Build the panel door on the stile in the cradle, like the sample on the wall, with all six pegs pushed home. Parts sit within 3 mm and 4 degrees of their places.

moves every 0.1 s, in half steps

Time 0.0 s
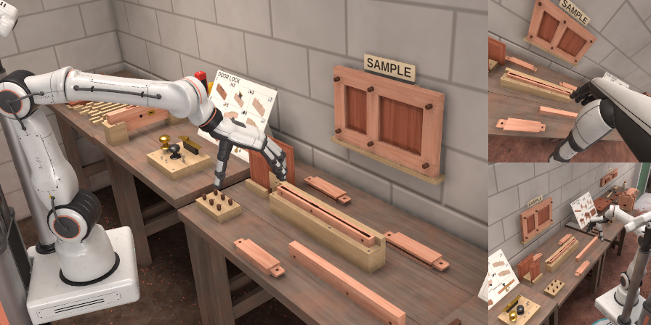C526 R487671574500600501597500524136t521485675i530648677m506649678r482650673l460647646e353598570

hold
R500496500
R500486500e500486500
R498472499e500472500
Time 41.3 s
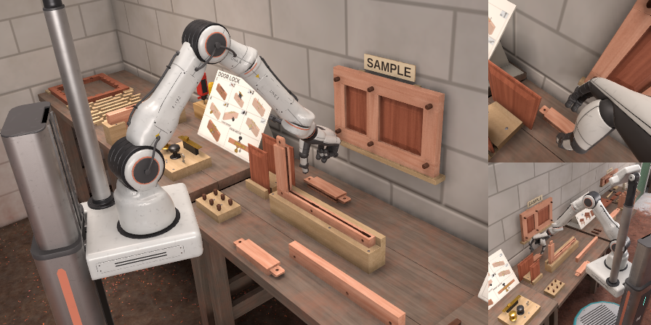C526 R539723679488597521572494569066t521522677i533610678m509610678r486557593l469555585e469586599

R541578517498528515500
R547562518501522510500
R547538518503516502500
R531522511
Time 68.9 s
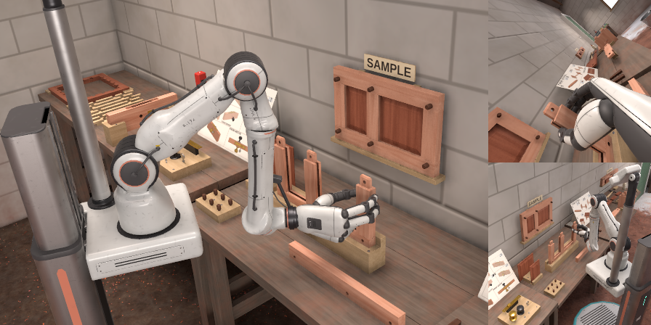C526 R564699579583500555555501417043t522534676i533598678m509598678r486561580l469560572e491601570

hold
R497500501500500500500t501521495i499489497m500489496
R497498501t500507499i500496499m500496499
Rt500499500i500501500m500501500
R497496498t500499500i500501500
R491496492t500499500i500502500m500502500
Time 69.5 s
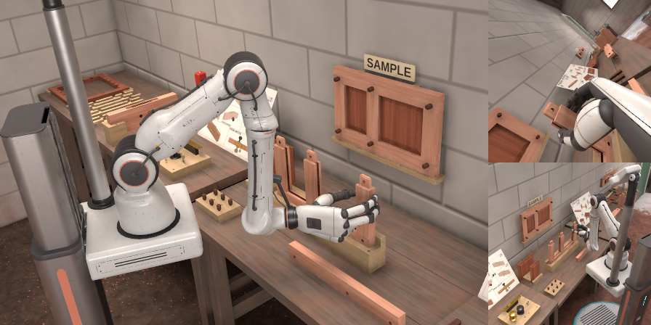C526 R563699579583500555555501417047t521531676i534600678m509600678r486561580l469560572e491601570

R482498487t500498500i500502500m500502500
R463498476500498500500t500495500i500506500m500506500r500499502l500499502
R445498470500494500500t500492500i500508500m500508500r500500505l500500504
R440496483496484500500t500495500r500498505l500498505
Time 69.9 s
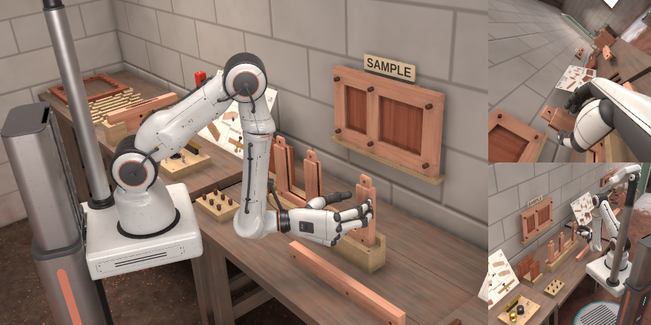C526 R556699574582501557557501418058t521527676i534606678m509606678r486560582l468559574e491600565

R444494509494472499500i500503500r500495506l501497508
R450492526494466499500r500497506
R457492538492466498500r500498505l501499503
R466488547490464497500l501500502
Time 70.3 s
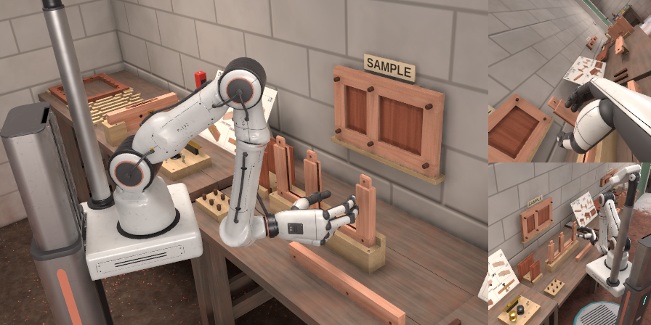C526 R546698579570504571571497430063t521524676i534609678m509609678r486556589l469556582e490599553

R473486554489464498500r500500503l501500502
R477482559487464499500
R481476563485462498500r500501502l500499502
R488466567484462500500r500501502
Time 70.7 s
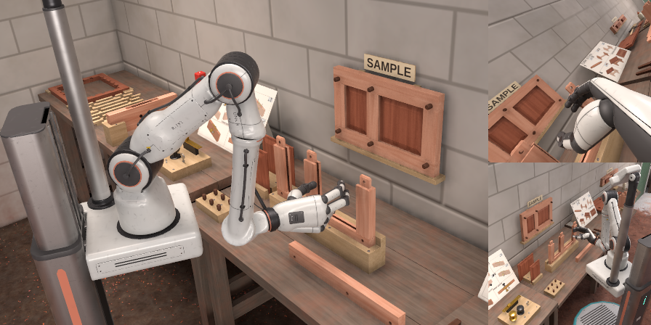C526 R540696591550509586586492450063t521524676i534609678m509609678r486557592l470556584e485593550

R492460569481462501500
R494454570477464500500
R493450568474468501500l501500500
R490446568471470502500
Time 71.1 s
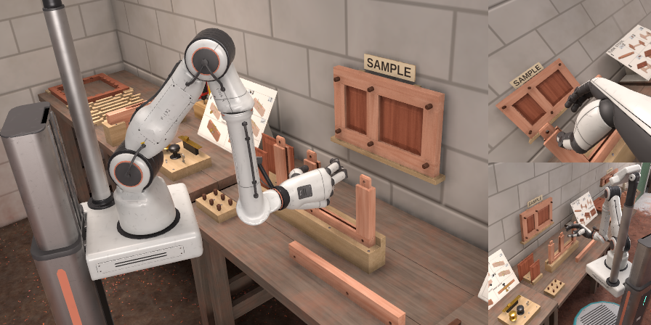C526 R537688607526522594596487476063t521524676i534609678m509609678r486557594l469555585e471579556

R488448567469474501500
R486450568469476498500
R481450572469478498500
R476454572469482498500
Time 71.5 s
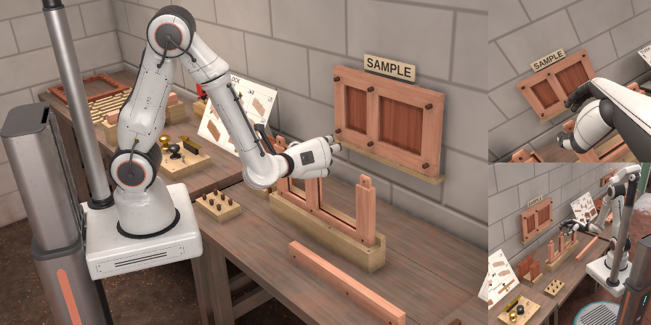C526 R533678624506544590599485501063t521524676i534609678m509609678r486557594l470555585e450566564

R472458576469484498500
R467466576470484496500
R463472578471484494500
R461480582469486493500
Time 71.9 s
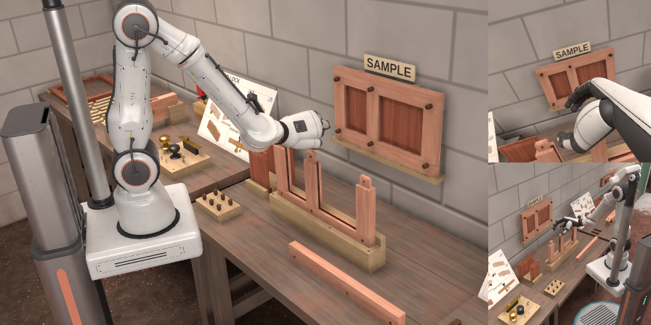C526 R526672638498560580598485514063t521524676i534609678m509609678r486557594l470555585e431561567

R459488582469486493500
R455494580469486493500
R454500582469486493500
R453512584469488493500
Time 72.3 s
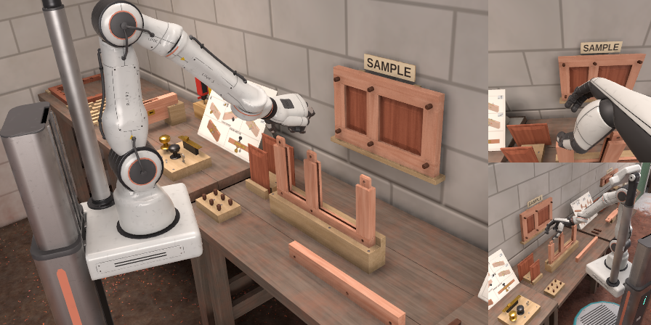C526 R515672657493579560594486530063t521524676i534609678m509609678r486557594l470555585e422560567

R453522584470486492500
R452532586467484492500
R452540586466486491500
R456544579467486492500
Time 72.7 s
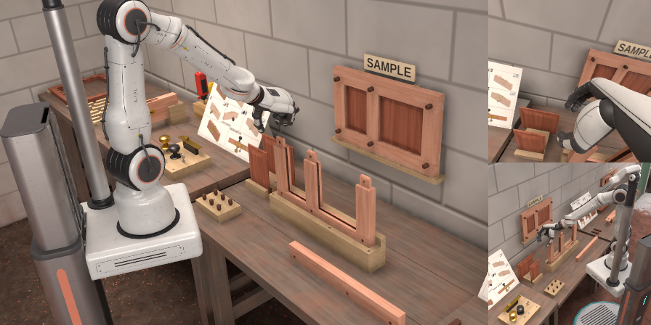C526 R505680675492592537590490542063t521524676i534609678m509609678r486557594l470555585e426561574

R456546571469486493500
R457550570469486493500
R453560572466486494500
R457566565469488493500
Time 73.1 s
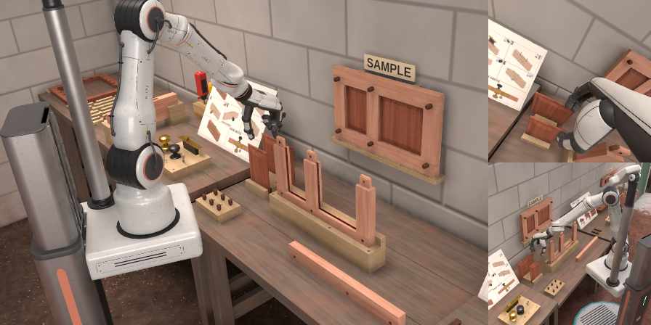C526 R496690688494599515585497552063t521524676i534609678m509609678r486557594l470555585e432565590

R466564550475490495500
R478552529486492496500
R491534511
R498516499
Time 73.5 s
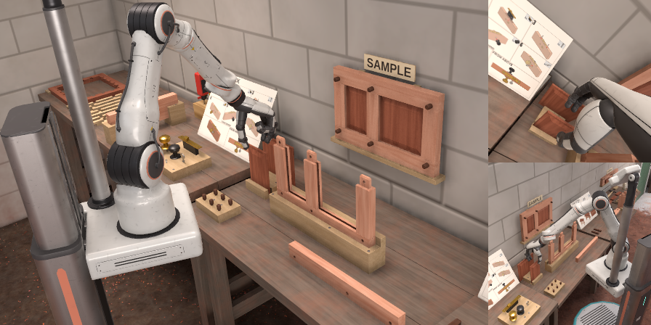C526 R490704697497600498581504558063t521524676i534609678m509609678r486557594l470555585e435571603

R500506496
hold
R501498498500500500500
hold
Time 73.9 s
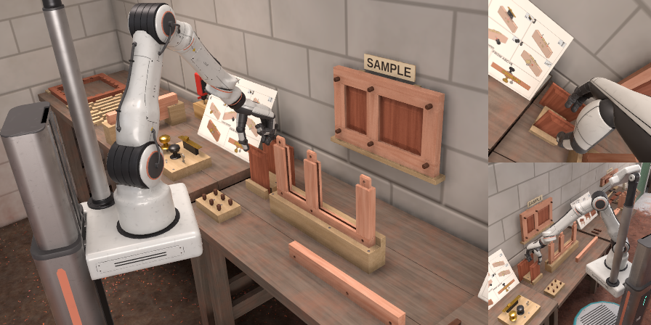C526 R490705697497600499581504558063t521524676i534609678m509609678r486557594l470555585e435571603

hold
R502504497500502500500t500505500i500495500m500494500
R502512497t500510500i500489500m500489500
R502522497501502498500t500512500i500488500m500487500
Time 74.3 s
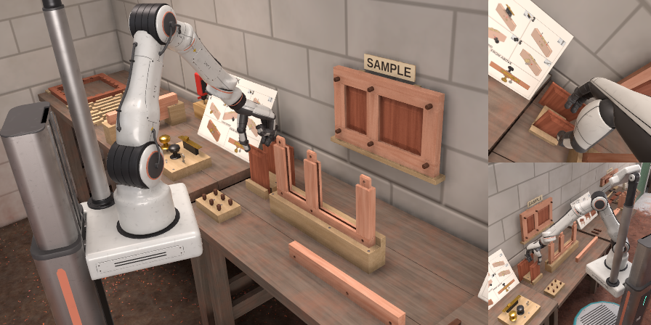C526 R490706697497600498582504557058t521527676i534606678m509606678r486557594l470555585e436572604

R502528497501502498500t500509500i500495500m500494499
R499534497t500502500i500496500m500496499
R500534500t500502500
R499530497t500502499i500497499m500497499r500500499l500500499
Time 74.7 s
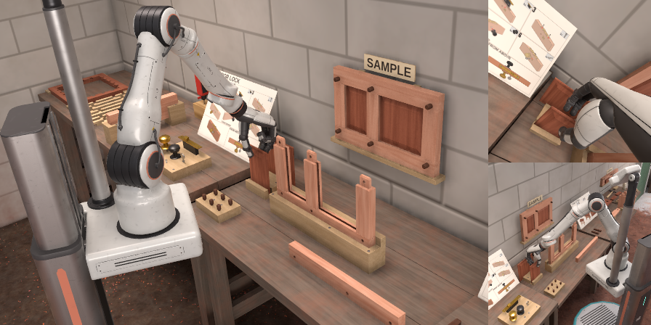C526 R491714697497600498582503557038t521536677i534596678m509596677r486557594l470555585e438575608

R499522497t500501500i500499500m500499500r499500500l500500499
R499510497t500502500i500498500
Rt501506499i500497500m500498500r500500497l500501497
Rt500501500i500499500m500500501r501500500l500500501
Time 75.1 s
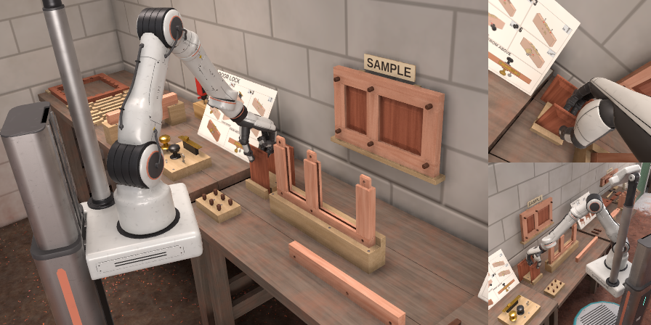C526 R491718697497600499582503557035t521538676i534594678m509595677r485557593l470555584e439576610

Rt500498500i500502500r500500501
hold
Rm500501500
hold
R501498498
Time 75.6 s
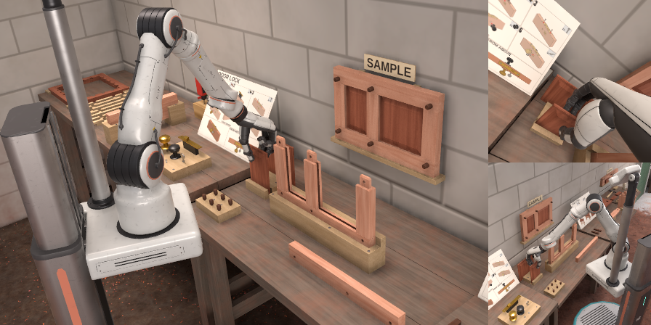C526 R491717697497600499582503557036t521537676i534595678m509595678r486557594l469555585e439576610

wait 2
R499498497
hold
Rt500504501i500495500m500495500
R499498497
Rt500504500i500495500m500494500
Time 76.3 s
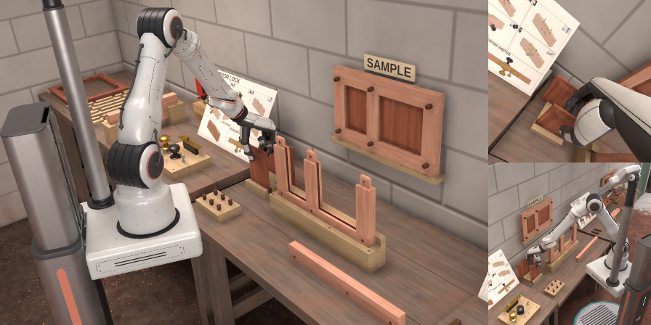C526 R491717697497600499582503556030t521540677i534591678m509591678r486557594l469555585e439576610

Rt500505500i500495500m500494500
Rt500505500i500495500m500494500
Ri500495500m500494500
Rt500505500i500495500m500494500
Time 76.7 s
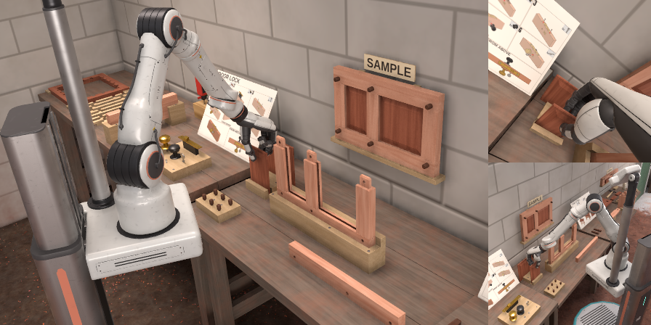C526 R491717697497600499582503556018t522545677i534586678m509584678r486557594l469555585e439576610

Rt500505500i500495500m500494500
Rt500506500i500495500m500494500
Rt500500499i500495500m500499499
Ri500497500
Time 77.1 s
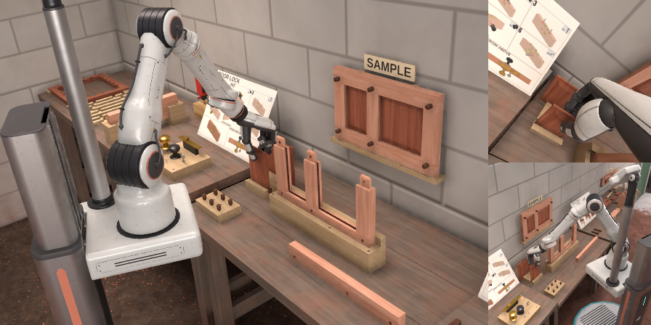C526 R491717697497600499582503557012t522547678i534581678m509580679r486557594l469555585e439576610

Rt501514496i499495498m499493497r500500498l501500498
Rt502527492i498492496m499488495r500500496l501501496
Rt503535488i497487494m499484493r500500496
R499494497t503532488r500500496l501501496
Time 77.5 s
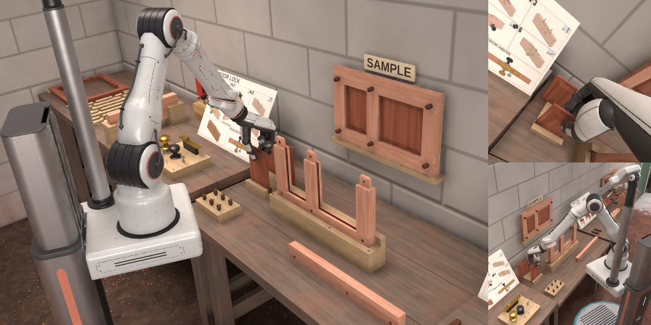C526 R491717697497600499582503557009t522549677i534580678m509580678r486557591l470556582e439576610

R499486497i497485494r500500496l501501496
R498472499r500501496
R500454500r500501496l500501497
R503436495r500501496l500501497
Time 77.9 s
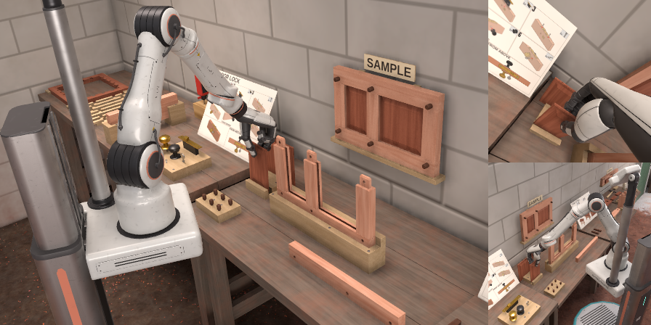C526 R491712697497600499582503556009t522550677i534580678m510580679r486558586l470557577e437574607

R511422490
R518416481r500501496l500501497
R529414471498500499500
R537414461
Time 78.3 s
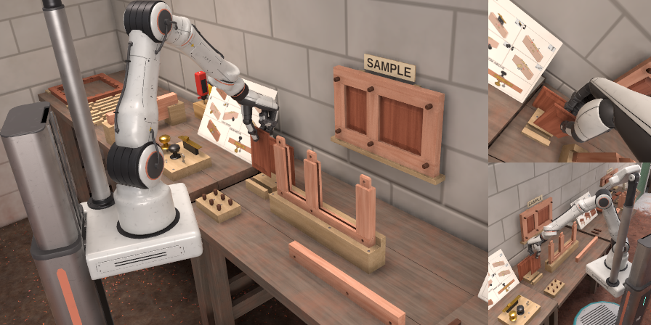C526 R495695693498600499582502556009t522550677i534580678m510580679r486559581l469559574e434568596

R542414453501500498500r499502498l500501498
R544414449501500498500
R546412446
R545412443499500497500
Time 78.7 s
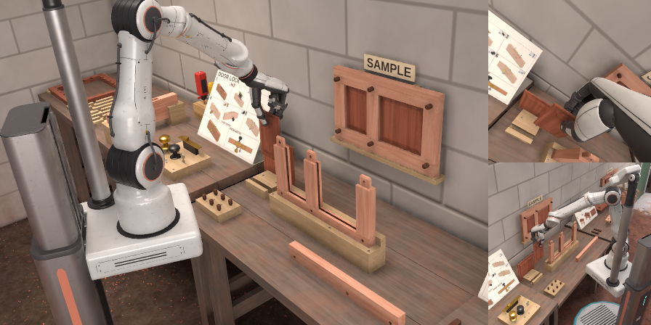C526 R503679684499600500582501557009t522550677i534580678m510580679r486560579l469560572e430563583

R545412438
R543414435499500497500
R542416432501500498500
R539420425
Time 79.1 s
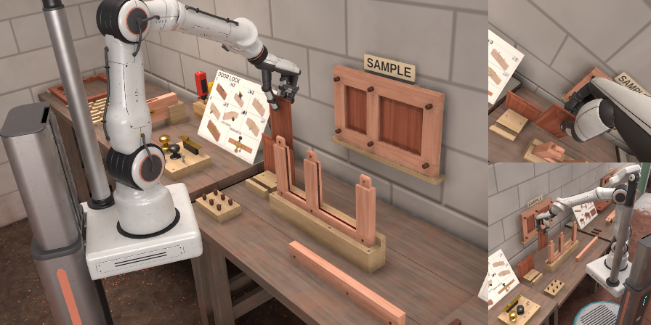C526 R513660671501600500582499557008t522550677i534580678m510580679r485560579l469560572e424561572

R537422422
R532428417498498499500
R524438412499498502500
R516456414498498503500
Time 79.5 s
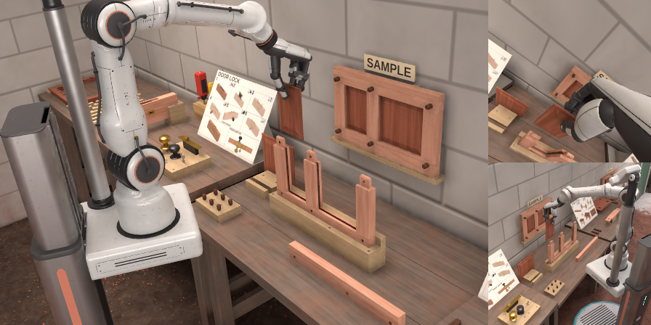C526 R521643652501600502582499557008t522550677i534580678m510580679r485560579l469560572e417560564

R508480423
R504502446496500502500
R500516477496500502500
R499516495
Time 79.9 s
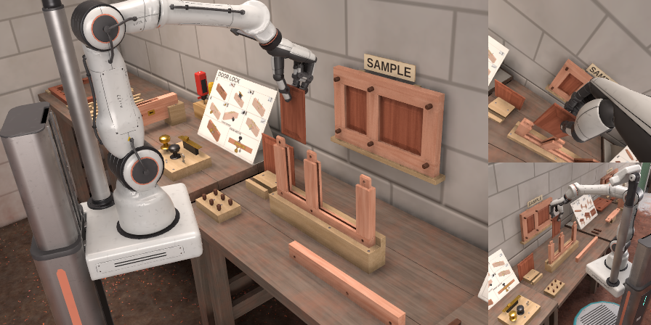C526 R522642641499600501581500558008t522550677i534580678m510580679r485560579l469560572e413560562

R500508500
hold
hold
hold
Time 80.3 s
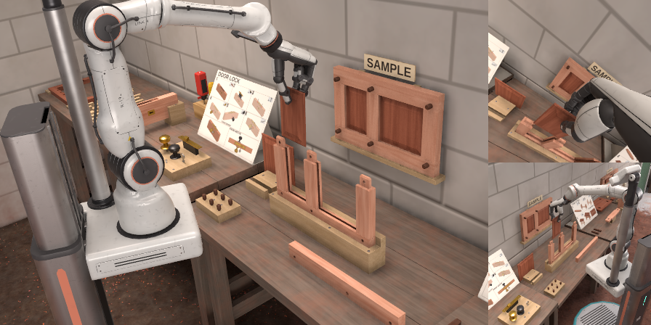C526 R523643641499600500581501558008t522550677i534580678m510580679r485560579l469560572e414560562

R499500497499502497500
R498502496500502496500
R498502496500502496500
R498504496
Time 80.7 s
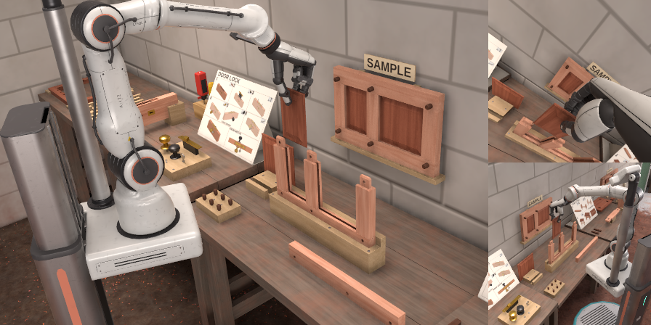C526 R523644641501600500582499557008t522550677i534580678m510580679r485560579l469560572e413560561

R498510499499500497500
R498518499
R499524497
R499528497
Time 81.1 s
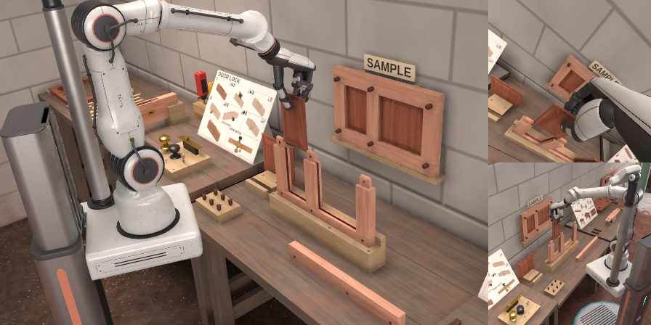C526 R523648641502600499582499557008t522550677i534580678m510580679r485560579l469560572e413560562

R499526497
R499520497
R499516497
R499514497
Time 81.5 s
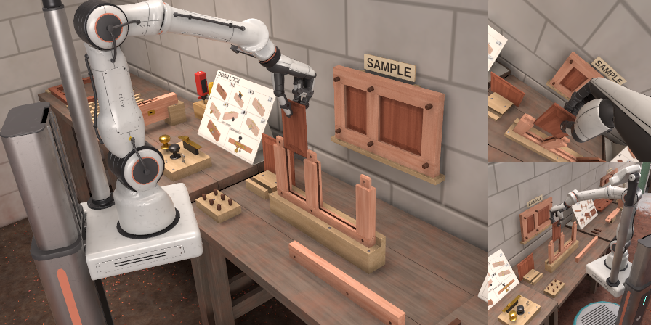C526 R523654641502600499582499557008t522550677i534580678m510580679r485560579l469560572e414560562

R499510497
R499508497
R498504499
hold
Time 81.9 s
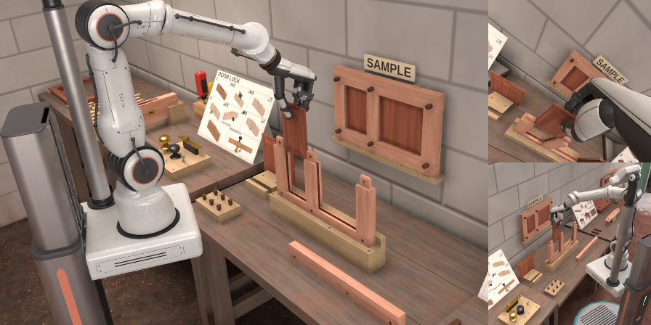C526 R523656641502600499582499557008t522550677i534580678m510580679r485560579l469560572e415560563

hold
hold
R499508497t503530489m498483492r500501500
R499522497
R499546497
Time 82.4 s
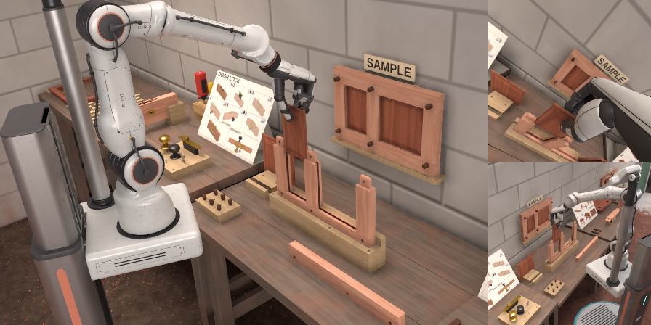C526 R523658641502600499582499557009t522550677i534580678m509580679r486561579l469560572e416560563

R499564497
R499586497
R499596497
R498594499
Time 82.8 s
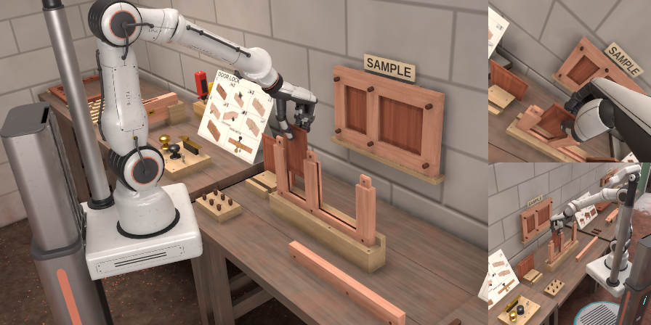C526 R523676641502600499582499557009t522550677i534580678m509580679r486561579l469560572e423560568

R499584497
R498570496
R498552496
R498534499
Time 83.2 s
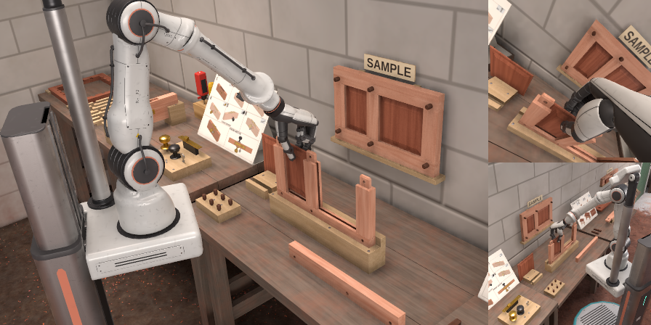C526 R523691641502600499582499557009t522550677i534580678m509580679r486561579l469560572e431561573

R499522497
R499512497
R499506497
hold
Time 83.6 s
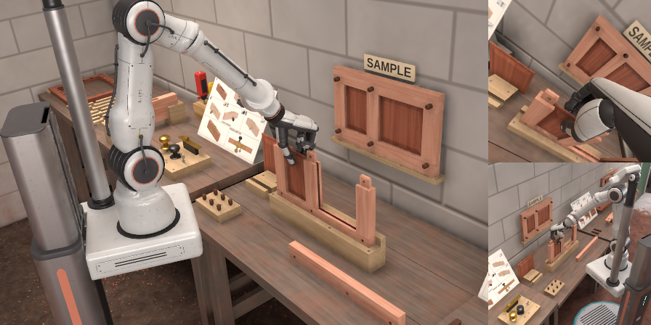C526 R523696641502600499582499557008t522550677i534580678m509580679r486561579l469560572e433562575

hold
Rt502523492i497489495m499488494
R499498497t501508498i499496499m500496498
Rt500499500i500501500m500501500
R499496497t500499500i500501500m500501500
R499488497t500498500i500502500m500501500
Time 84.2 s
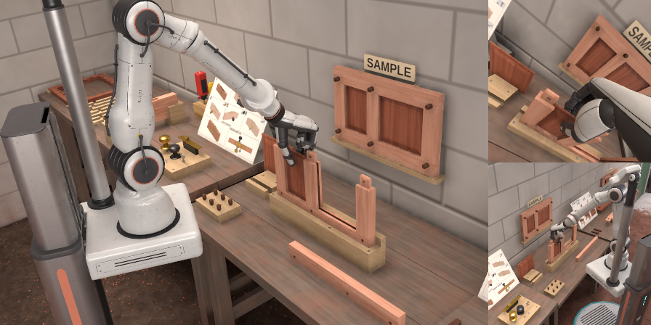C526 R523695640502600499582499557013t522547677i534582678m510582679r486561579l469560572e433562575

R499478497t500498500i500502500m500502500
R499460497t500495500i500505500m500507500r500499502l500499502
R499442502t500491500i500510500m499512499l501496504
R508426521502500501500i500511500m499511499r500497508l501497507
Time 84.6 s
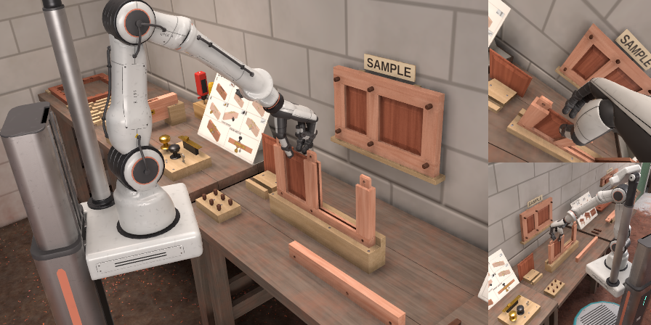C526 R523686641502600500582498557028t522541677i534590678m509591678r486560582l469557575e428561572

R517424547r500498506l502496506
R520444584502498501500l501499508
R518470612502498501500r500500503
R504502623501498503500r500500503
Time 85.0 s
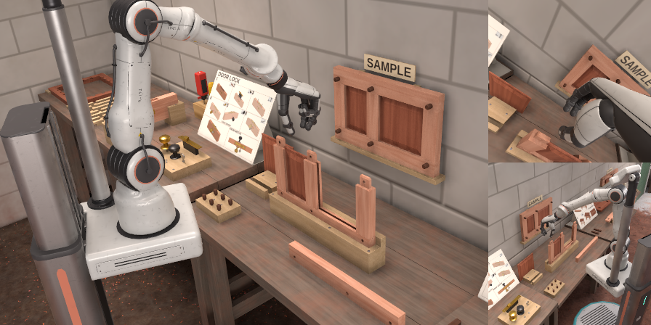C526 R527676661501600500582499558036t522538677i534595678m509595678r486558589l469555583e431562576

R487522625502498504500r500500503l501500502
R470540622502498504500r500500503
R463548615r500500503
R457554609502500501500
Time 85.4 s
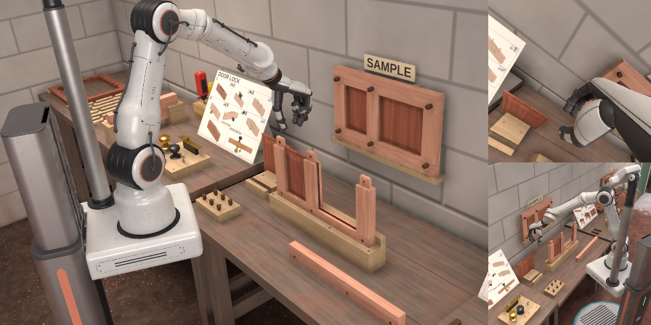C526 R520685687498600499581502558036t522538677i534595678m509595678r486558592l470555585e440567591

R454558603501500503500r500499502
R455562592
R459562578
R466558559503500499500
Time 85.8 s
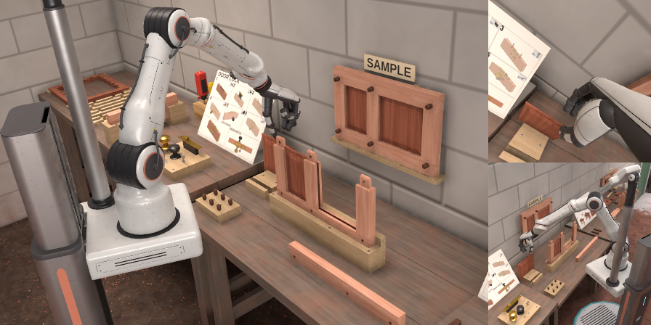C526 R512696704497600498581504558036t522538677i534595678m509595678r486557594l470555585e444576607

R474552540
R484538519
R495524501
R498510496
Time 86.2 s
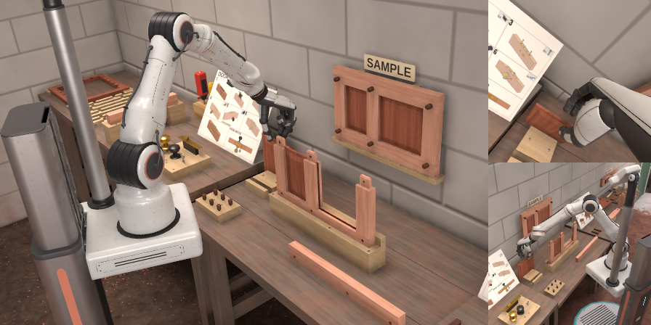C526 R509705710497600499581503558036t522538677i534595678m509595678r486557594l470555585e445580613

hold
R499498497500500500500
hold
hold
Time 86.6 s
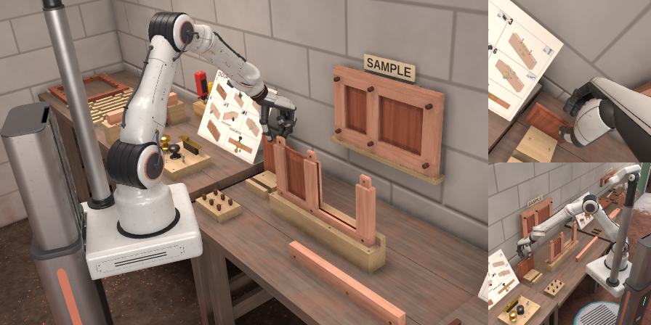C526 R509706710497600499581503558036t522538677i534595678m509595678r486557594l470555585e445580613

R498506496
R498512496
R498522499
R498528499
